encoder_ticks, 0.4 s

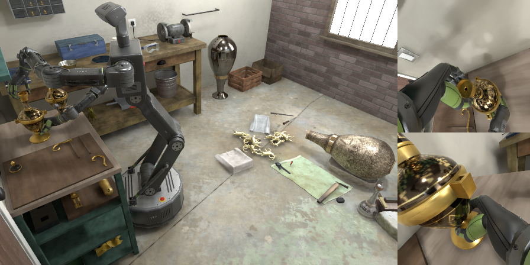R joints 33 11 -65 75 -34 -52 155, 600 14 840, 65 61 -45, 68 -73 0, 34, tips 16 20 124, 25 68 125, 8 69 124, -10 43 56, -22 42 51. L joints 94 2 -84 65 54 -102 93, 602 15 1096, 0 1 -100, -80 -60 0, 51, tips 15 -12 125, 21 -78 126, 4 -79 126, -12 -74 122, -28 -90 109. Torso joints 471. Base. Camera -20 1547 1785, -19 -79 -58, -97 24 0
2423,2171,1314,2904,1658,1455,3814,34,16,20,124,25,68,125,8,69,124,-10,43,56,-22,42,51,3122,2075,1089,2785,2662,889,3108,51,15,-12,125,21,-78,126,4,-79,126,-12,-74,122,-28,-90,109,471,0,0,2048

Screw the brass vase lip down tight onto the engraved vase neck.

2422,2170,1312,2896,1661,1457,3813,19,19,63,106,21,46,118,6,48,115,-10,43,56,-21,42,51,3094,2247,1127,2960,2740,1171,2651,32,19,-59,109,20,-53,120,5,-63,121,-12,-73,122,-28,-89,109,471,0,0,2048
